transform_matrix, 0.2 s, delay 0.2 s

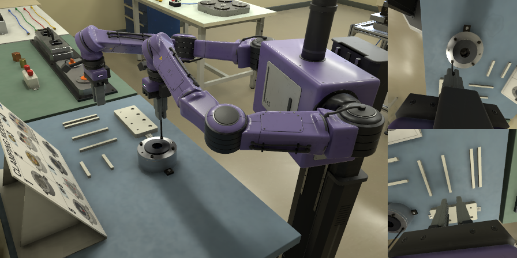R 629 -324 123, -1 -1 -100, 32 -95 0, 22. L 445 -146 143, 0 0 -100, 96 26 0, 4. Base. Camera 593 786 680, -22 -82 -53, -97 25 2
right matrix: 0.947 0.321 -0.007 0.629 0.321 -0.947 -0.005 -0.324 -0.008 0.003 -1.000 0.123; gripper: 0.022
left matrix: -0.265 0.964 0.000 0.445 0.964 0.265 0.000 -0.146 0.000 0.001 -1.000 0.143; gripper: 0.004
base: 0.000 0.000 0.000

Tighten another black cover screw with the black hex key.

left matrix: -0.713 0.701 -0.002 0.445 0.701 0.713 0.000 -0.147 0.001 -0.001 -1.000 0.144; gripper: 0.000
